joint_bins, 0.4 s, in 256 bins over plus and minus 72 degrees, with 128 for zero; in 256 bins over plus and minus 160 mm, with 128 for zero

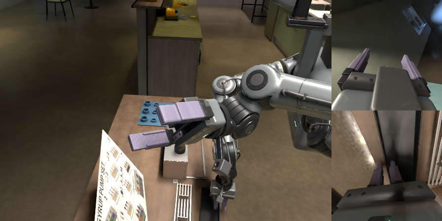R joints 74 -14 -119 85 -64 -14 -86, 285 111 805, 0 0 -100, 99 11 0, 23. L joints 20 130 -5 130 -65 -62 116, 434 585 1490, 64 74 22, 55 -25 -80, 94. Torso joints 477. Base. Camera 323 923 1748, 21 -82 -53, -96 -27 3

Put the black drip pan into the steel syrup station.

127 128 128 127 127 128 127 61 128 128 128 128 128 128 128 255 128 128 128 128
